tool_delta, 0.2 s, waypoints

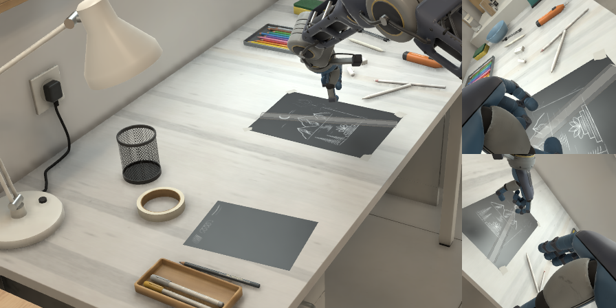R 412 634 1450, 0 100 0, -85 0 53, 81, tips 13 -10 103, 18 89 104, 3 90 105, -11 90 102. L 176 785 1487, 13 99 -3, -26 0 -97, 25, tips 13 -13 91, 13 -66 92, 5 -37 62, -9 -34 55. Camera 876, -4 52 85, 100 7 0

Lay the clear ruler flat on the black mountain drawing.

R500500500500500500500 L520526483500501500501i501500500m500500500r500500500
